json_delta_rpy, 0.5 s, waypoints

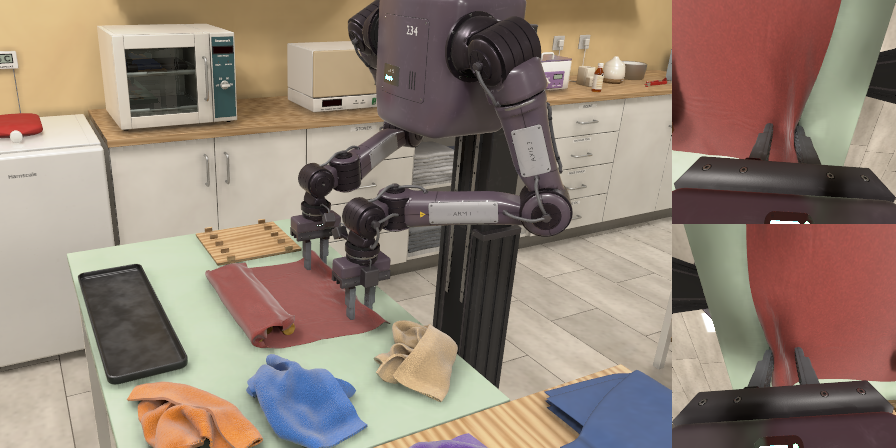R 253 -145 813, 0 0 -100, 100 -1 0, 30. L 268 101 813, 0 -1 -100, -100 1 0, 30. Base. Camera 855 1122 1482, -43 -82 -38, -89 45 2

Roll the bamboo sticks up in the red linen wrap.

{"right": {"position": {"x": 2.0, "y": 0.3, "z": -1.4}, "grip": 0.22}, "left": {"position": {"x": 2.1, "y": -0.1, "z": -1.4}, "rotation": {"roll": 0.5, "pitch": 0.2, "yaw": 0.0}, "grip": 0.24}, "base": {"forward": 0.1, "left": 0.0, "turn_left": 0.0}}
